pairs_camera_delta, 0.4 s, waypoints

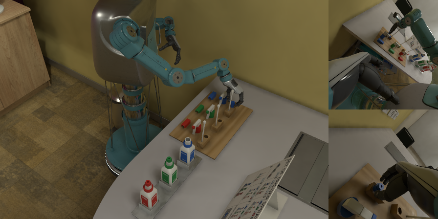R 369 -43 1786, -4 76 64, 80 41 -44, 31, tips 15 23 124, 21 70 125, 4 70 125. L 26 -308 1914, -46 76 -47, -78 -60 -20, 96, tips 15 12 123, 21 -106 124, 4 -106 125. Base. Camera 1281, -1 -72 -69

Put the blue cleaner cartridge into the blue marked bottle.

R: position x=+0 y=+0 z=+1 rotation rx=+0.0 ry=+0.1 rz=-0.1 grip=-10 thumb thumb_x=+0 thumb_y=+6 thumb_z=+0 index index_x=+0 index_y=-3 index_z=+0 middle middle_x=+0 middle_y=-5 middle_z=+0 | L: position x=+0 y=+0 z=+0 | base forward=+0 left=+0 turn_left=+0.0
